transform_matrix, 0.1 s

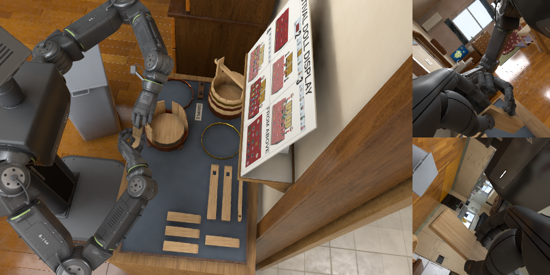R 362 21 229, 21 96 -18, -97 23 11, 27, tips 13 18 104, 20 58 105, 5 59 105, -8 35 47, -18 35 43. L 372 42 266, -14 -33 -93, 18 92 -35, 5, tips 13 -28 105, 20 -45 106, 5 -45 105, -8 -34 55, -18 -33 49. Base. Camera 571 -463 1183, 2 46 -89, 99 8 6
right matrix: -0.143 -0.968 0.208 0.362 -0.155 0.230 0.961 0.021 -0.978 0.105 -0.182 0.229; gripper: 0.027; thumb: 0.013 0.018 0.104; index: 0.020 0.058 0.105; middle: 0.005 0.059 0.105; ring: -0.008 0.035 0.047; little: -0.018 0.035 0.043
left matrix: -0.975 0.175 -0.135 0.372 0.211 0.919 -0.333 0.042 0.066 -0.353 -0.933 0.266; gripper: 0.005; thumb: 0.013 -0.028 0.105; index: 0.020 -0.045 0.106; middle: 0.005 -0.045 0.105; ring: -0.008 -0.034 0.055; little: -0.018 -0.033 0.049
base: 0.000 0.000 0.000

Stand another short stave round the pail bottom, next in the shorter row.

right matrix: -0.143 -0.968 0.208 0.362 -0.155 0.230 0.961 0.020 -0.978 0.105 -0.183 0.229; gripper: 0.029; thumb: 0.013 0.017 0.104; middle: 0.006 0.059 0.105; ring: -0.008 0.035 0.048; little: -0.018 0.034 0.044
left matrix: -0.975 0.175 -0.136 0.372 0.212 0.919 -0.332 0.042 0.066 -0.353 -0.933 0.266; gripper: 0.000; thumb: 0.014 -0.045 0.100; index: 0.018 -0.038 0.104; middle: 0.005 -0.043 0.103; ring: -0.008 -0.034 0.052; little: -0.017 -0.033 0.047
